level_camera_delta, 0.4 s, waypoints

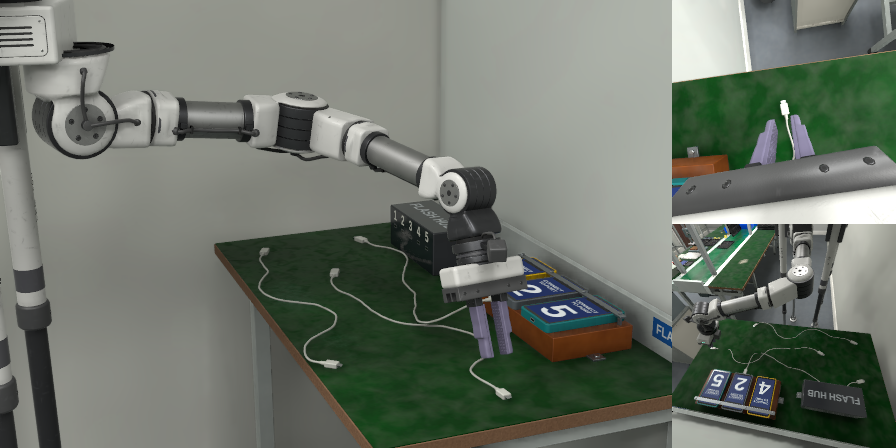R 211 600 1366, 15 93 -34, -91 0 -42, 20. Base. Camera 1403, -1 29 96, 100 2 0

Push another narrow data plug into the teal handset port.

R506538484 B500500500
